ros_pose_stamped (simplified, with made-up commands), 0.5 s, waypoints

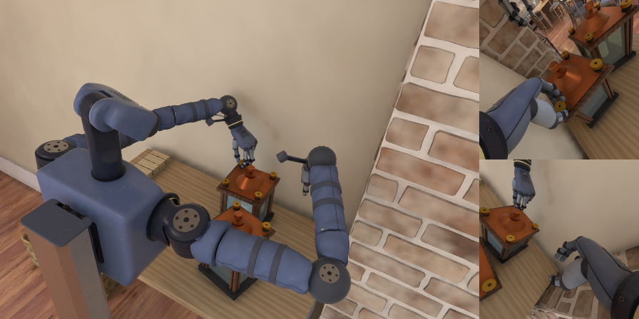R 475 -365 1204, 5 2 -100, 94 34 6, 37, tips 15 21 125, 23 72 125, 6 73 125, -10 40 66, -21 39 59. L 614 -68 1073, -1 -6 -100, 30 95 -6, 17, tips 17 -31 124, 24 -63 125, 6 -64 125, -10 -42 56, -22 -42 51. Base. Camera -450 -606 1994, 71 36 -61, 51 -86 7
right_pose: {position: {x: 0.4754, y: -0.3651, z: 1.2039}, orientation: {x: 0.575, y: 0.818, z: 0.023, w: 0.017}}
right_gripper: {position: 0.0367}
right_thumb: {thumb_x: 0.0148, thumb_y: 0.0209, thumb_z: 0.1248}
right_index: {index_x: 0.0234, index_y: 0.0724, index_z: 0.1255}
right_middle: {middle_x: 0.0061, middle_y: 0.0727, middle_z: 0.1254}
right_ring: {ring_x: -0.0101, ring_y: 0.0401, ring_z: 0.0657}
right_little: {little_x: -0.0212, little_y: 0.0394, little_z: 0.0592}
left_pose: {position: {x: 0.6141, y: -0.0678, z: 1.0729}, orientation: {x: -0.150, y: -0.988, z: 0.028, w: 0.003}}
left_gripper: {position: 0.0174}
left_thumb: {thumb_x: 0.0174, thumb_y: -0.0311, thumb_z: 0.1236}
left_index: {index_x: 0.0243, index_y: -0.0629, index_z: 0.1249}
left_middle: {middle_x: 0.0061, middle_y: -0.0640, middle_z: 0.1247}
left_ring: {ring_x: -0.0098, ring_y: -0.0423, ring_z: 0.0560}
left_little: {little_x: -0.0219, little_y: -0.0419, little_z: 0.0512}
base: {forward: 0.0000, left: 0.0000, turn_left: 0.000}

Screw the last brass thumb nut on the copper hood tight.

right_pose: {position: {x: 0.4765, y: -0.3658, z: 1.2032}, orientation: {x: 0.575, y: 0.818, z: 0.023, w: 0.016}}
right_thumb: {thumb_x: 0.0146, thumb_y: 0.0205, thumb_z: 0.1248}
right_index: {index_x: 0.0234, index_y: 0.0728, index_z: 0.1255}
right_middle: {middle_x: 0.0063, middle_y: 0.0731, middle_z: 0.1255}
right_ring: {ring_x: -0.0102, ring_y: 0.0400, ring_z: 0.0657}
right_little: {little_x: -0.0209, little_y: 0.0394, little_z: 0.0592}
left_pose: {position: {x: 0.6155, y: -0.0695, z: 1.0733}, orientation: {x: -0.119, y: -0.993, z: 0.026, w: 0.004}}
left_gripper: {position: 0.0036}
left_thumb: {thumb_x: 0.0168, thumb_y: -0.0347, thumb_z: 0.1226}
left_index: {index_x: 0.0237, index_y: -0.0620, index_z: 0.1245}
left_middle: {middle_x: 0.0061, middle_y: -0.0622, middle_z: 0.1238}
left_ring: {ring_x: -0.0107, ring_y: -0.0423, ring_z: 0.0563}
left_little: {little_x: -0.0213, little_y: -0.0412, little_z: 0.0514}
base: {forward: 0.0001, left: 0.0000, turn_left: 0.000}
